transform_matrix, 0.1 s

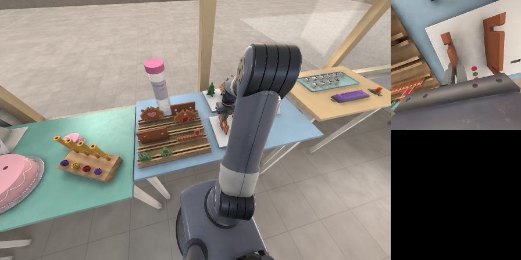R 470 -151 97, 0 0 -100, -5 -100 0, 7. Base. Head -14 53. Camera 13 135 668, 58 -14 -80, -24 -97 0
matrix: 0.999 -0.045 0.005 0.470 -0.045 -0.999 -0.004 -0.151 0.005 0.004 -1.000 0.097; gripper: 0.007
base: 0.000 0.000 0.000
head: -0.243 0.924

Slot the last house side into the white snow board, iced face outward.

matrix: 0.999 -0.045 0.005 0.471 -0.045 -0.999 -0.004 -0.151 0.006 0.004 -1.000 0.091; gripper: 0.005
